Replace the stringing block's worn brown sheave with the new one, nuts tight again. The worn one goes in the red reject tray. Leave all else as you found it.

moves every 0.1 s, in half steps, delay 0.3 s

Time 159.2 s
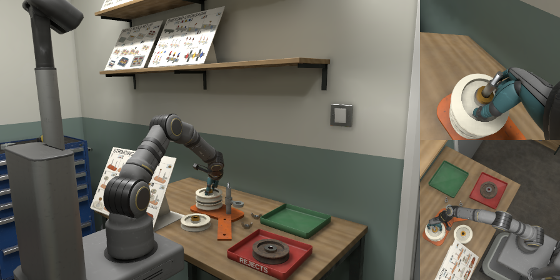C511 R497622597469594515540498591038t513503605i513570605m506537560e464538512

R502472501t500503500i500504500m499500500
R502444501t499496500i499511501
R500416500t499493499i499513500m500500502
R498390499t500496500i500505500
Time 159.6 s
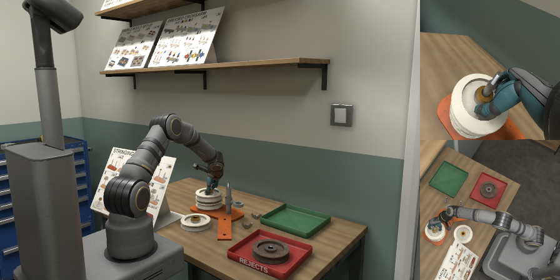C511 R497622597469594515540498591029t513508605i513563605m506537561e464538512

R498376490e463458472
R486394457i500499500
R471430416
R461478382
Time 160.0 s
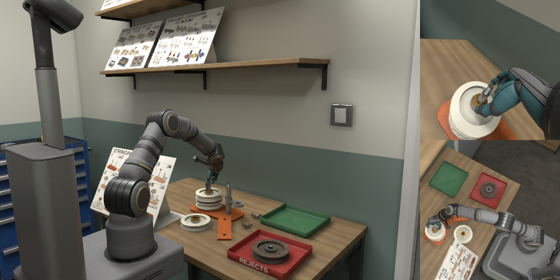C511 R497612597469594516540498591033t513508604i513571605m505536562e461534509

R455516369
R454554371
R457580379
R463596391
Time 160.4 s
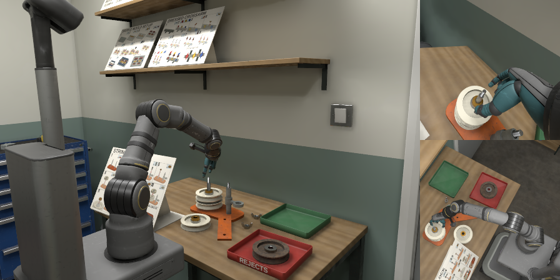C511 R495599590470594516541498591033t513507605i513571605m505537562e455524500

R468602404
R473594420
R478582435
R484562450
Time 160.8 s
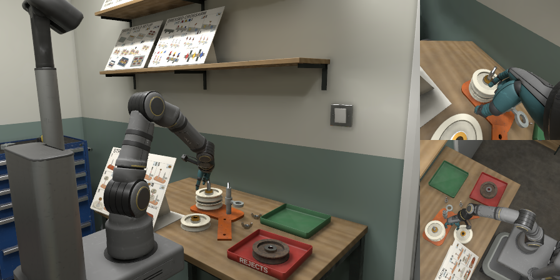C511 R488608569470594516541497591033t513507605i513571605m505537562e454519489

R490546465
R495526478
hold
hold
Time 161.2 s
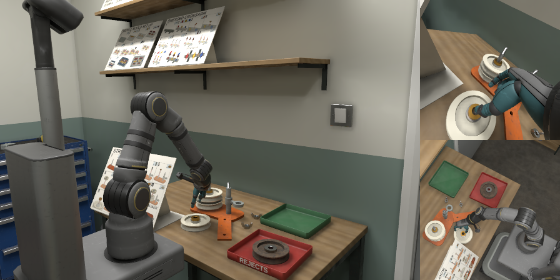C511 R484621558469594516540498591033t513507605i513571605m505537562e456519489

hold
hold
R500510500
R500522500
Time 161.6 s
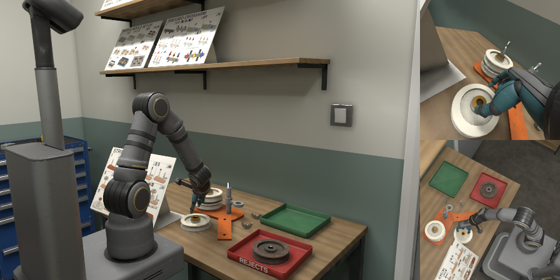C511 R483625556469594515540498591033t513507605i513571605m505537562e456520490

R500538500
R500548500
R500552500e514528543
R502548501
R502540501
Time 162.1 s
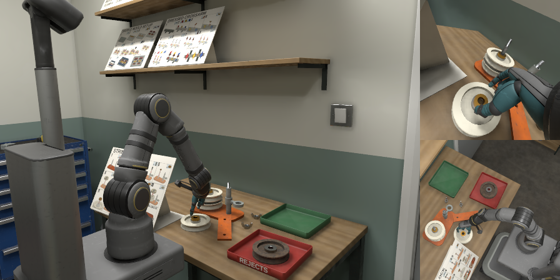C511 R483627556469594515540498591033t513507605i513571605m505537562e458521492

R501528498
R501518498
hold
Rt499501500
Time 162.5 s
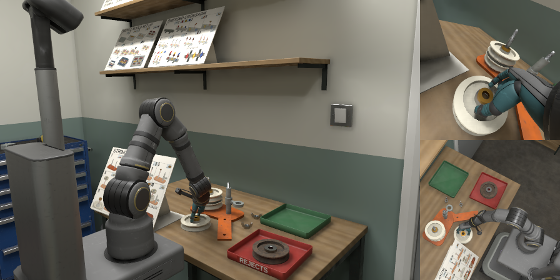C511 R483635556469594515540498591033t513507605i513571605m505537562e460525498

hold
Rt498501500
hold
Rt498503500i500497500
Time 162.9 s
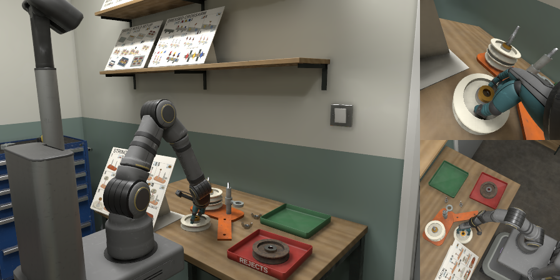C511 R483636556469594515540498591033t514508605i513571605m505537562e460526499

Rt498505500i500495500
Ri500495500
Ri500495500
Ri500495500
Rt498505500i500495500
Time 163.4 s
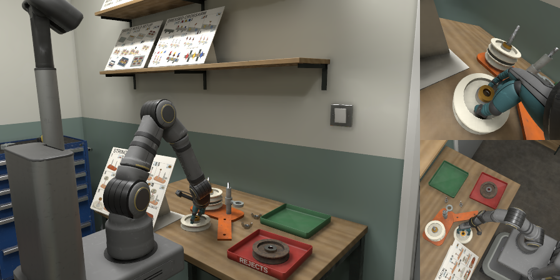C511 R483636556469594515540499591032t514508604i513569605m505537562e460526499

Rt498501500i500495500
Rt499508500i501493499
Rt500516498i502486497m500500497
Rt500523496i502480494
Ri502481495
Rt499520496i502481495m500500497
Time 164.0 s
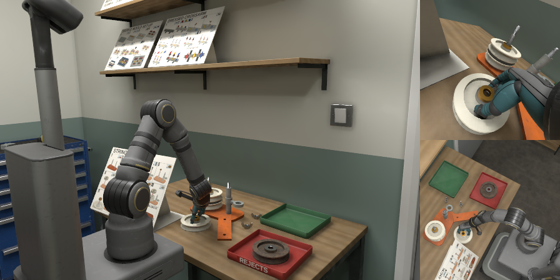C511 R483636556469594515540499591029t514508604i513563606m505537562e460526499

hold
R500500500m500500497
R500494500i503481494m500500497
R500484500
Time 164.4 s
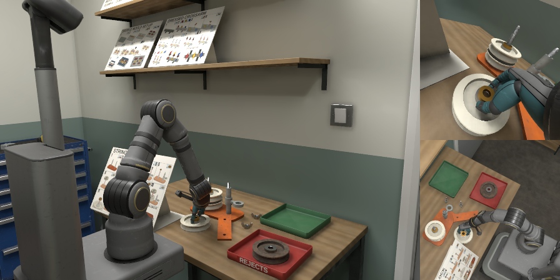C511 R483636556469594515540499592020t515515604i513559605m506537559e460526499

R501476498
R501476498t500517496i502483495m500500498
Rt502519496i503481494
R503488500m500501498
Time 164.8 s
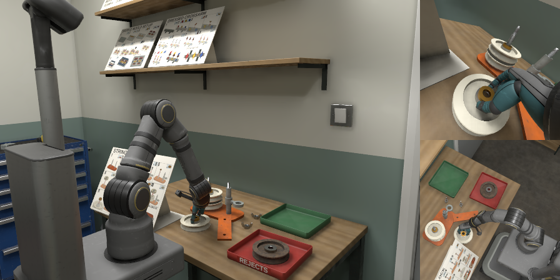C511 R483636556469594515540499591020t514515604i513559605m506537555e460525499

Ri503481494
hold
hold
R500484500
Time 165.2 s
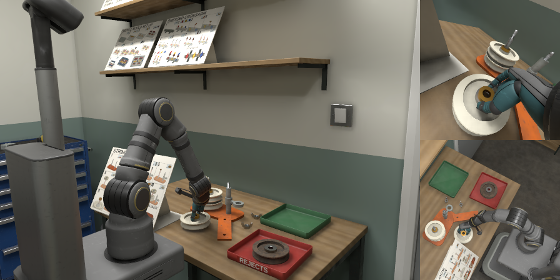C511 R483634556469594515540498591020t513515604i513559605m506537554e459524497

R502470501
R502444507
R507422516
R515400536
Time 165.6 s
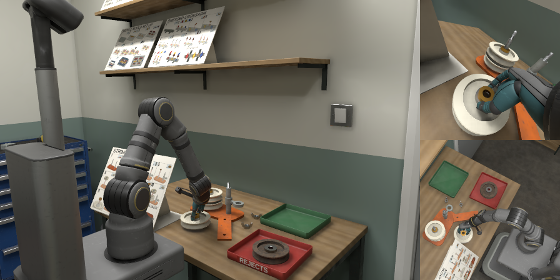C511 R483633556469594515540498591020t513515604i513559605m506538553e459524496

R521384553
R527374571t503519495
R530372582
R536378595
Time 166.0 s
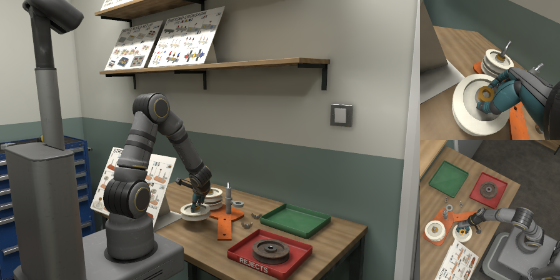C511 R483623558469594515540498592020t513515604i513559605m506538553e456520491

R538390604
R543416614
R544442619
R542468613
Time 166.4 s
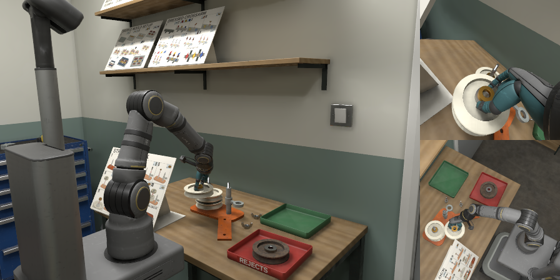C511 R487607568469594515540498592020t514515604i513559605m506538553e453518488

R535488599
R523504569
R515514538
R507512516
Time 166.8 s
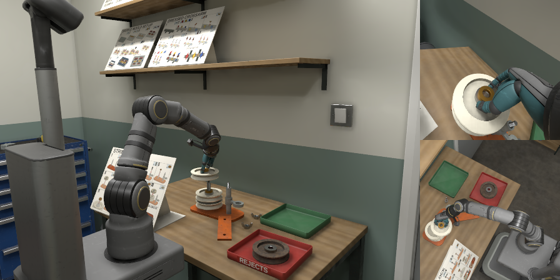C511 R493595585469594515540499592020t515515604i513559605m506538553e455523498

hold
R502502501
hold
hold
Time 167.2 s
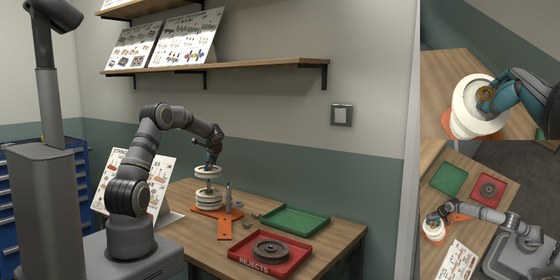C511 R497596596469594515540499592020t515515604i513559605m506538553e458529505

hold
hold
hold
hold
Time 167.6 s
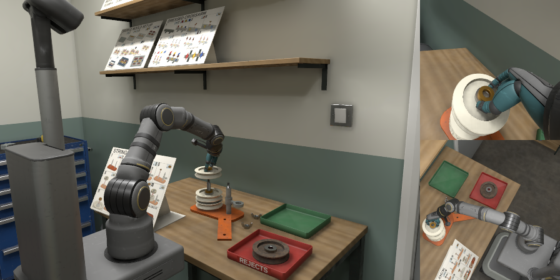C511 R497596597469594515540498591020t515515604i513559605m506538553e458529505

R501494496
hold
hold
R501496498
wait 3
R501506498t503519496
R503516500
R503534500e503510513
R503548500
